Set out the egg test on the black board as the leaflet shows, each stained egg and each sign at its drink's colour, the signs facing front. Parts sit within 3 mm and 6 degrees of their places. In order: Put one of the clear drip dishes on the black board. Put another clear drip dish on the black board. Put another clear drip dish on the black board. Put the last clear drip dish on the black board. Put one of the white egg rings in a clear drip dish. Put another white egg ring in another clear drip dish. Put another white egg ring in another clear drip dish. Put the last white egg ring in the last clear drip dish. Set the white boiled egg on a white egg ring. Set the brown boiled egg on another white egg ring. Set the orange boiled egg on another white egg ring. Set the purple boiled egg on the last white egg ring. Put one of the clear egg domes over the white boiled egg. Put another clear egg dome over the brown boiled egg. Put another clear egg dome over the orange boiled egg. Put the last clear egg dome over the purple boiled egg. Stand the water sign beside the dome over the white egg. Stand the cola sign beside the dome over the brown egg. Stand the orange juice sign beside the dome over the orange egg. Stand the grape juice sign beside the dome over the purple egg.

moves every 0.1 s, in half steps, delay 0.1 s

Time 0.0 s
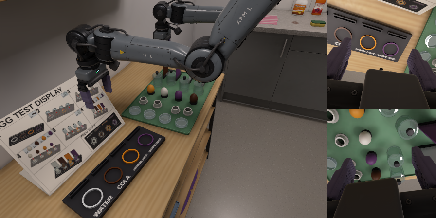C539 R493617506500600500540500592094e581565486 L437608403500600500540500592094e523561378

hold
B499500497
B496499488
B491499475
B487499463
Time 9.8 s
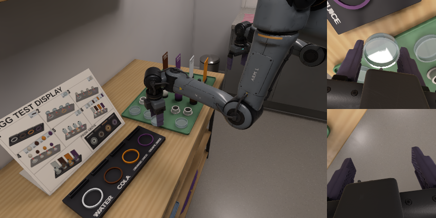C539 R598650533500600500589500546094e654599462 L483657424500600500456500590057e556605378

L444490410
L445490409
L445492409
L445494409
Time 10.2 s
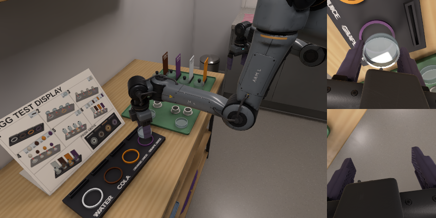C539 R598650533500600500589500546094e654599462 L470654404500600500456500590057e553605377

L445494409
L445494409
L444494407
L444494410
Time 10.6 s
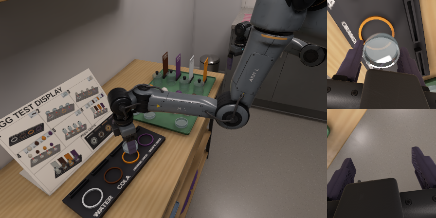C539 R598650533500600500589500546094e654599462 L458653384501600500456500590057e547603377

L445494409
L445496409
L445498409
L444500410
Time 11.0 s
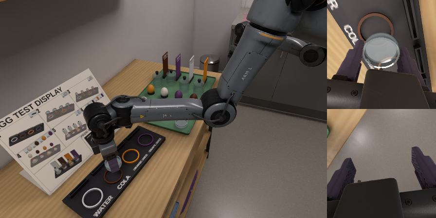C539 R598650533500600500589500546094e654599462 L446652363501600501456500590057e535600376

L446504411
L450510416
L459518432
R500500500 L469524448
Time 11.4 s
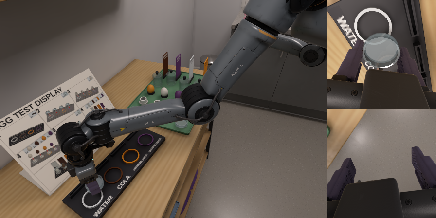C539 R598650533500600500589500546094e654599462 L434654345501600501456500590057e520592371

L481524471
L492520487499500502500
hold
hold
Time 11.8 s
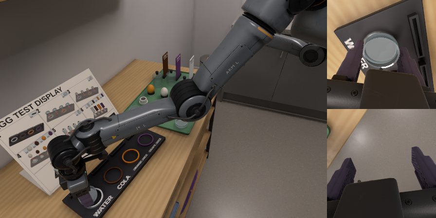C539 R598650533500600500589500546094e654599462 L431659339500600500456500590057e513587369

L500500500
hold
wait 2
L504502501
L509504504
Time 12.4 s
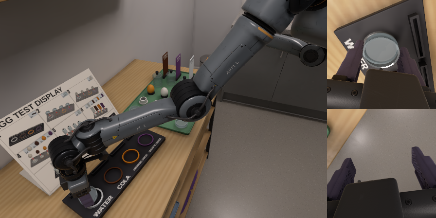C539 R598650533500600500589500546094e654599462 L431659339500600500456500590057e514587369

L511504505
L509504504
hold
hold
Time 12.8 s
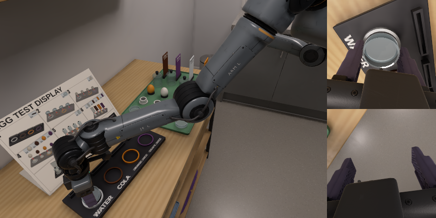C539 R598650533500600500589500546094e654599462 L433660340500600500456500590057e516589370

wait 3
L499502502
L499506502
L502508501
L502512501
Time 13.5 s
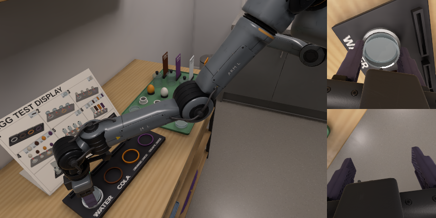C539 R598650533500600500589500546094e654599462 L433661340500600500456500590057e516589370

L500512500
L498508499500500500510
L500504500
hold
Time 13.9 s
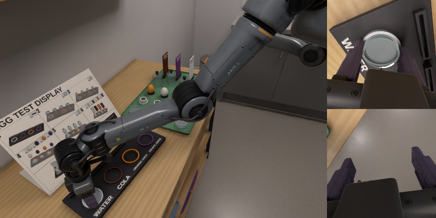C539 R598650533500600500589500546094e654599462 L433663340500600500456500590057e515588370

hold
hold
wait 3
L500490500
L500478500
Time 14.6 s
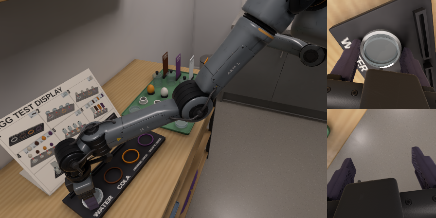C539 R598650533500600500589500546094e654599462 L433663340500600500456500590067e515589370

L502466508
L506462523500500500506
L517470550
L527480575500498500500
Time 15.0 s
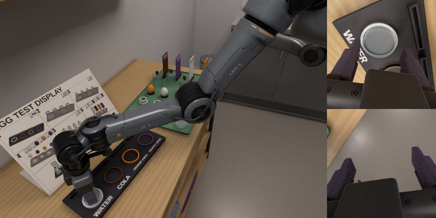C539 R598650533500600500589500546094e654599462 L433656343500600500456500590067e518591370

L532490593
L533496599501496498500
L534500601501494498500
L534502601500494500500
